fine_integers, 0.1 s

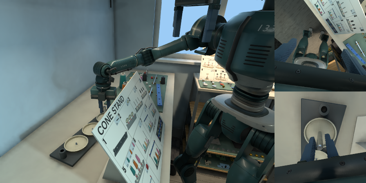R 536 -307 881, 0 -1 -100, -88 48 0, 24. L 352 -9 1257, 0 0 -100, 0 -100 0, 110. Base. Camera 689 350 1295, -40 -81 -42, -90 43 3
53633,-30729,88109,16041,-26920,102,2386,35217,-878,125704,31412,4,-5,11000,0,0,0

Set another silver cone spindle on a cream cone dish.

53625,-30731,88767,16045,-26906,109,2386,35204,-878,125717,31412,5,-4,11000,4,5,3
